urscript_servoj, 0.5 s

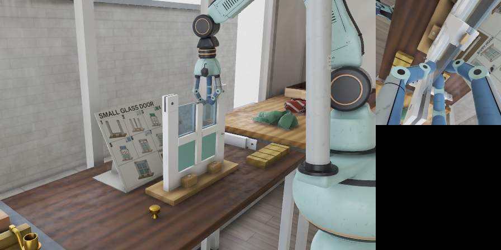R joints -25 11 111 -8 53 15, 382 158 283, 0 -7 -100, 97 26 -2, 16, tips 0 -13 146, 14 10 147, -14 10 147. Torso joints 286. Base. Camera -501 882 525, 78 -56 -28, -58 -81 1
servoj([-0.4312, 0.1844, 1.9444, -0.1430, 0.9332, 0.2534])
rq_move(227)
set_thumb([0.000, -0.013, 0.146])
set_index([0.014, 0.010, 0.147])
set_middle([-0.014, 0.010, 0.147])
set_torso([0.286])
set_base([0.000, 0.000, 0.0000])

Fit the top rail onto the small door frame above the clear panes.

rq_move(143)
set_thumb([0.000, -0.039, 0.147])
set_index([0.034, 0.020, 0.146])
set_middle([-0.034, 0.020, 0.146])
